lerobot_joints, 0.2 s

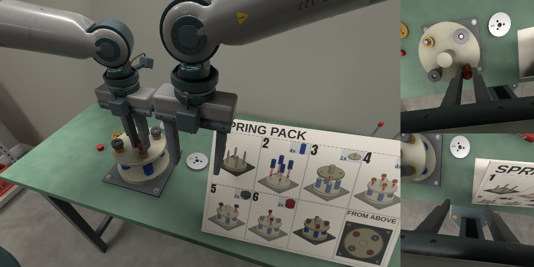R joints 127 1 -100 111 -57 70 -79, 386 113 207, 0 0 -100, 0 -100 0, 80. L joints -45 125 53 130 111 -77 65, 444 291 157, 0 0 -100, 0 -100 0, 22. Torso joints 642. Base. Head 17 41. Camera 135 27 524, 72 22 -66, 29 -96 0
{"right_j1.pos": 127.4, "right_j2.pos": 0.7, "right_j3.pos": -99.9, "right_j4.pos": 110.7, "right_j5.pos": -56.7, "right_j6.pos": 70.4, "right_j7.pos": -79.4, "right_grip.pos": 63, "left_j1.pos": -44.5, "left_j2.pos": 125.0, "left_j3.pos": 53.2, "left_j4.pos": 130.3, "left_j5.pos": 110.6, "left_j6.pos": -76.8, "left_j7.pos": 65.0, "left_grip.pos": 17, "t1.pos": 641.7, "forward.pos": 0.0, "left.pos": 0.0, "turn_left.pos": 0.0, "pan.pos": 17.1, "tilt.pos": 41.3}

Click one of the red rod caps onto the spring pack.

{"right_j1.pos": 127.4, "right_j2.pos": 0.7, "right_j3.pos": -99.8, "right_j4.pos": 110.7, "right_j5.pos": -56.7, "right_j6.pos": 70.4, "right_j7.pos": -79.4, "right_grip.pos": 63, "left_j1.pos": -45.8, "left_j2.pos": 125.0, "left_j3.pos": 52.3, "left_j4.pos": 131.0, "left_j5.pos": 108.7, "left_j6.pos": -75.4, "left_j7.pos": 65.6, "left_grip.pos": 0, "t1.pos": 641.7, "forward.pos": 0.0, "left.pos": 0.0, "turn_left.pos": 0.0, "pan.pos": 17.0, "tilt.pos": 41.3}
